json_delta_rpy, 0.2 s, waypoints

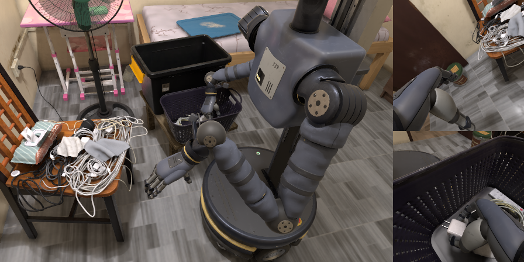R 102 -373 361, -43 26 -87, 78 59 -21, 18, tips 15 24 124, 14 69 125, 6 45 63, -10 42 56, -22 42 51. L 456 160 645, 0 0 -100, -100 0 0, 96, tips 15 12 123, 21 -106 124, 4 -106 125, -13 -107 122, -28 -104 102. Camera 540 626 1317, -23 -69 -69, -96 26 6

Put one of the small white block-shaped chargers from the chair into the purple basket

{"right": {"position": {"x": -8.8, "y": -1.8, "z": -28.0}, "rotation": {"roll": -0.2, "pitch": 0.0, "yaw": 0.0}, "grip": 0.04, "thumb": {"thumb_x": 1.3, "thumb_y": 18.6, "thumb_z": -4.8}, "index": {"index_x": 2.6, "index_y": -17.7, "index_z": -4.8}, "ring": {"ring_x": -0.1, "ring_y": -0.1, "ring_z": -0.2}, "little": {"little_x": 0.7, "little_y": -0.9, "little_z": 0.5}}, "left": {"position": {"x": 0.3, "y": -0.4, "z": 0.9}}}
